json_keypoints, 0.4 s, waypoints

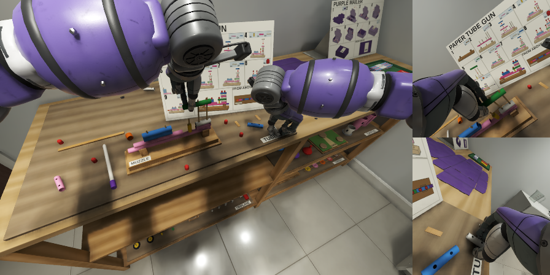R 482 -356 24, 0 1 -100, -6 -100 -1, 27, tips 15 26 124, 24 68 125, 7 68 125, -10 40 66. L 521 -68 170, 1 2 -100, -100 -8 -1, 8, tips 15 -34 124, 23 -58 125, 6 -57 125, -10 -43 55. Base. Head -15 49. Camera 178 -20 428, 63 -17 -75, -26 -97 0
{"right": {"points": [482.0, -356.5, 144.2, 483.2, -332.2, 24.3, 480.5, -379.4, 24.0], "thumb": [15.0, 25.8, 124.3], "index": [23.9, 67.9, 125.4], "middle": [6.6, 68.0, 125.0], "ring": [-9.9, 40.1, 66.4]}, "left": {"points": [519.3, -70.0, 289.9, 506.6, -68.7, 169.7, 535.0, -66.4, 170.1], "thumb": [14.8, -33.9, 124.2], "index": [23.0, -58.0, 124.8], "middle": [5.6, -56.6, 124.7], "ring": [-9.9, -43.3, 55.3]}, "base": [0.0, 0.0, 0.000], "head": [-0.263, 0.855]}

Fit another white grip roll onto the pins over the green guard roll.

{"right": {"points": [482.6, -355.4, 144.5, 483.2, -332.6, 24.5, 481.0, -378.9, 24.6], "thumb": [15.3, 26.2, 124.3], "index": [23.5, 67.1, 124.9], "middle": [6.6, 67.3, 124.6], "ring": [-9.9, 40.6, 64.8]}, "left": {"points": [519.6, -70.4, 238.1, 511.2, -68.8, 118.0, 531.1, -67.1, 118.3], "thumb": [15.0, -45.9, 120.2], "index": [22.3, -53.0, 123.1], "middle": [5.6, -50.7, 122.2], "ring": [-9.8, -43.3, 55.2]}, "base": [0.0, -0.1, 0.000], "head": [-0.262, 0.854]}
